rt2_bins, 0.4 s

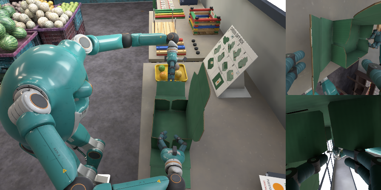R 558 -124 90, -5 99 -15, -99 -3 13, 28, tips 0 -18 142, 12 25 146, -12 28 147. L 549 251 125, 2 -73 -68, 2 -68 73, 103, tips 0 61 145, 12 -59 146, -12 -59 146. Base. Camera 535 -711 790, -12 77 -63, 99 12 -4

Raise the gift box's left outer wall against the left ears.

0 128 128 128 128 128 128 175 128 128 128 128 128 128 128 128 128 132 93 110 70 126 127 47 128 128 128 128 128 128 128 128 128 128 128 128
